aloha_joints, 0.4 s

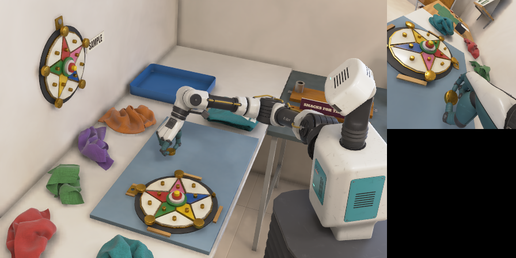R joints 18 68 96 91 -75 -39, 468 -461 875, 0 0 -100, 71 70 0, 18, tips 17 24 107, 17 68 107, 7 45 63, -10 43 56, -22 42 51. Torso joints 262. Base. Camera 621 958 1938, -14 -82 -55, -99 13 5
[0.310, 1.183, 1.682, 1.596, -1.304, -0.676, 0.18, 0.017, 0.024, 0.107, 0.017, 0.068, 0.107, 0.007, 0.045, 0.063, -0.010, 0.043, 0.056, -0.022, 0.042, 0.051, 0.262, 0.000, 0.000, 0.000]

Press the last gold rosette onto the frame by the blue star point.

[0.315, 1.141, 1.799, 1.690, -1.446, -0.850, 0.03, 0.017, 0.032, 0.104, 0.018, 0.059, 0.104, 0.007, 0.045, 0.063, -0.010, 0.043, 0.055, -0.021, 0.041, 0.051, 0.262, 0.000, 0.000, 0.000]
